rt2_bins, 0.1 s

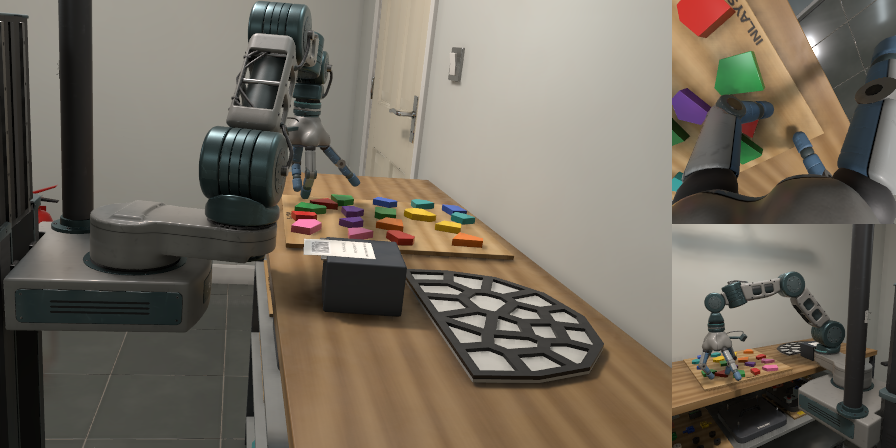R 362 396 46, 0 0 -100, -16 99 0, 44, tips 0 -32 158, 124 0 138, 0 31 157, -124 0 138. Base. Camera 187 -1038 359, 17 95 -26, 98 -15 9

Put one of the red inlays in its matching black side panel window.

0 130 126 131 128 128 128 185 128 128 128 128 128 128 128 128 128 128 128 128 128 128 128
